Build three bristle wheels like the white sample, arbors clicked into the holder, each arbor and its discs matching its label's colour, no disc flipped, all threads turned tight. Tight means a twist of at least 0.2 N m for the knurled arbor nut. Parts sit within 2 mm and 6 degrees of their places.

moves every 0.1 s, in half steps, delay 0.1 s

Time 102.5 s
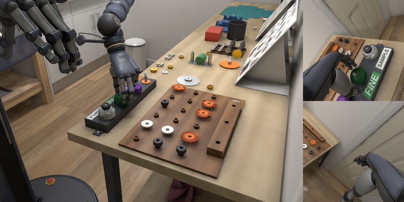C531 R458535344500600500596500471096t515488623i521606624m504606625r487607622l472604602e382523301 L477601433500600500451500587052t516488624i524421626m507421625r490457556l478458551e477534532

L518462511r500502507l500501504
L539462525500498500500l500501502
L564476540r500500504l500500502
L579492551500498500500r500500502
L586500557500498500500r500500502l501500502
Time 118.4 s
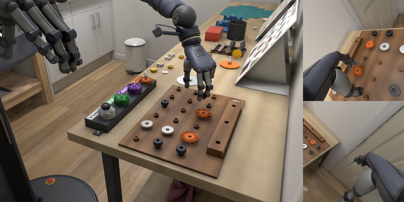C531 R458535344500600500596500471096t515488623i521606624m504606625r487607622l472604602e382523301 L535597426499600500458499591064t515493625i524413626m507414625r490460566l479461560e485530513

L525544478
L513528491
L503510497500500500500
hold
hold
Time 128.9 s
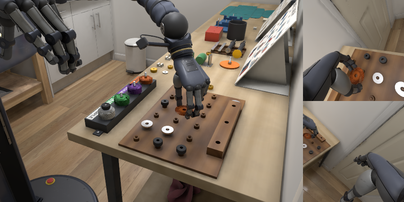C531 R458535344500600500596500471096t515488623i521606624m504606625r487607622l472604602e382523301 L523593402501600500460501592042t515485625i524427625m507428625r490460560l479460555e488529496

L459500603r500499497l500500498e478486602
L457504602e469492604
L460498601
L459502603r499499499l500499499
L460500601
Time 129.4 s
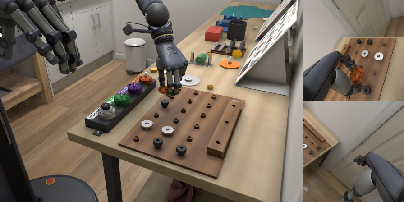C531 R458535344500600500596500471096t515488623i521606624m504606625r487607622l472604602e382523301 L512593429500600499460501592042t515485625i524427625m507428625r490459557l479460552e481526524

L460500601
L460500601r500498499l500499499
L460500601e427500584
L460500601
L464502594
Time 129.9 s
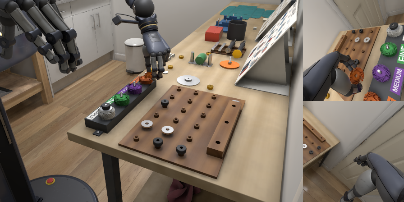C531 R458534344500600500596500471096t515488623i521606624m504606625r487607622l472604602e382522301 L501593457501600499460501592042t515485625i524427625m507428625r490457556l478458551e464527549

L472512571
L484516541
L493514517
L499506504
hold
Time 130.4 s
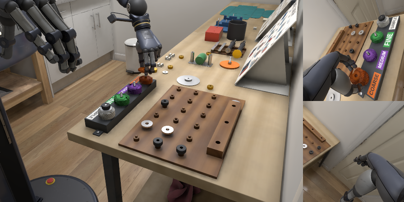C531 R458535344500600500596500471096t515488623i521606624m504606625r487607622l472604602e381522301 L496596470500600500460500592042t515485625i524427625m507428625r490457556l478458551e450528560

hold
L501500498504500495500
L503502497505500491500
L503502497504500493500
L501504498
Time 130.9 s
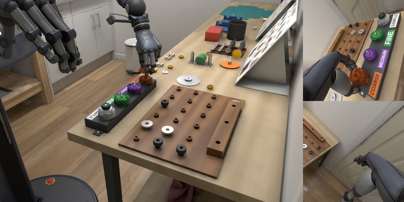C531 R458535344500600500596500471096t515488623i521606624m504606625r487607622l472604602e381522301 L497596470504600502460500592042t515485625i524427625m507428625r490457556l478458551e451528560

L500508500
L499516502
L499526502
L500530500
L500522500
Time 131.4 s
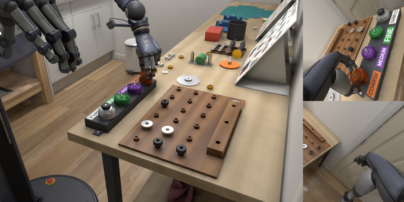C531 R458535344500600500596500471096t515488623i521606624m504606625r487607622l472604602e381522301 L497600470505600502460500592042t515485625i524427625m507428625r490457556l478458551e452529560

L498512499
L500504500
hold
L500500500
hold
Lt501493499i500504500
Lt500498500i500501500m500501500
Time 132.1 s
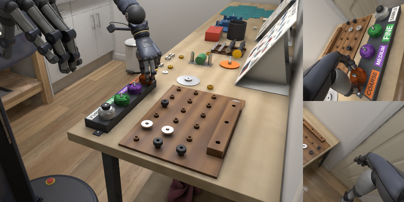C531 R458535344500600500596500471096t515488623i521606624m504606625r487607622l472604602e381522301 L497603470505600502460500592042t515485625i524427625m507428625r490457556l478458551e452530559

L500500500500502500500t500501500i500499500m500499500
Lt500502500i500498500m500498500
Lt500503500i500497500m500497500
L500496500t500504500i500496500m500496500
L500488500500498500500t500508500i500489500m500488500r500502504l500501504
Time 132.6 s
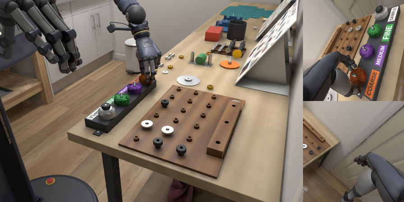C531 R458535344500600500596500471096t515488623i521606624m504606625r487607622l472604602e381522301 L497603470505600502461500592047t515487625i524425626m507425626r490457556l478458551e452530559

L500478500t500505500l500501503
L500468500r500502507l501502505
L498460499r500501504l500500503
L500458500r500500504l500500503
L500472500t500499500r500500502l500500502
